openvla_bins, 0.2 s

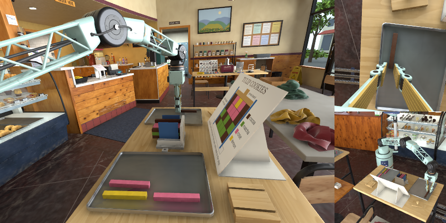R 71 -23 1059, 5 94 33, -20 33 -92, 25. Base. Camera 367, -5 -94 -33

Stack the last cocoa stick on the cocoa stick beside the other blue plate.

128 128 128 128 128 128 15 128 128 128
